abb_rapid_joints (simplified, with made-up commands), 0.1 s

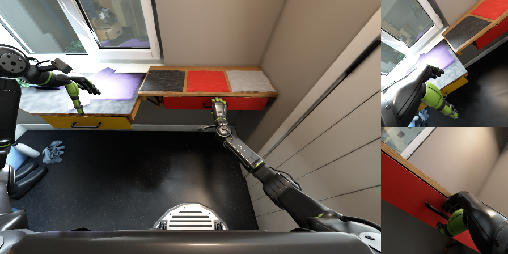R joints 30 18 -42 78 -61 -34 93, 676 -134 40, 82 1 -57, 57 -1 82, 36, tips 15 21 124, 21 73 125, 4 72 125, -12 73 122, -28 75 110. L joints 47 57 -10 108 60 -101 21, 480 383 239, 0 0 -100, -100 0 0, 96, tips 15 12 123, 21 -106 124, 4 -106 125, -13 -107 122, -28 -104 102. Torso joints 241. Base. Head 0 50. Camera 98 2 543, 64 0 -77, 0 -100 0
T_ROB_R: MoveAbsJ [30.2,18.1,-42.3,77.5,-60.6,-34.0,92.9], v10, fine, tool0;
T_ROB_R: g_MoveTo 36.4;
T_ROB_R: Set_thumb [15.2,21.0,124.2];
T_ROB_R: Set_index [20.9,72.5,125.2];
T_ROB_R: Set_middle [4.1,72.3,125.3];
T_ROB_R: Set_ring [-12.4,72.8,121.8];
T_ROB_R: Set_little [-27.6,74.6,109.6];
T_ROB_L: MoveAbsJ [47.1,57.4,-10.3,108.0,59.7,-100.8,21.0], v10, fine, tool0;
T_ROB_L: g_MoveTo 96.0;
T_ROB_L: Set_thumb [15.0,12.0,123.1];
T_ROB_L: Set_index [21.1,-105.6,124.2];
T_ROB_L: Set_middle [4.0,-106.2,125.3];
T_ROB_L: Set_ring [-12.6,-106.9,121.5];
T_ROB_L: Set_little [-28.2,-104.4,102.2];
Set_torso [240.8];
Set_base [0.0,0.0,0.0];
Set_head [0.0,50.0];

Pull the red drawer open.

T_ROB_R: MoveAbsJ [30.3,18.1,-42.3,77.3,-60.6,-33.9,93.0], v10, fine, tool0;
T_ROB_R: g_MoveTo 26.6;
T_ROB_R: Set_thumb [15.2,26.0,124.2];
T_ROB_R: Set_index [20.9,67.5,125.2];
T_ROB_R: Set_middle [4.1,67.3,125.3];
T_ROB_R: Set_ring [-12.4,67.8,121.8];
T_ROB_R: Set_little [-27.6,70.6,109.5];
Set_base [-0.1,0.2,0.0];
Set_head [0.2,50.0];
